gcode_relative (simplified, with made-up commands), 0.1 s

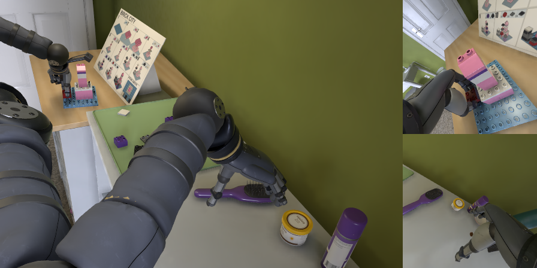R 368 -451 1050, 1 1 -100, 88 -48 0, 96, tips 15 -12 123, 21 106 124, 4 106 125, -13 107 122, -28 104 102. L 480 497 832, 2 1 -100, -36 -93 -1, 25, tips 14 -27 124, 23 -66 125, 6 -67 124, -10 -43 56, -22 -42 51. Base. Camera -37 -701 1492, 62 56 -56, 71 -70 9

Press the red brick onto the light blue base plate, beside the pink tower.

T2 G91 G1 X-0.1 Y0.5 Z-1.3 A0.0 B0.0 C0.0 S10.5
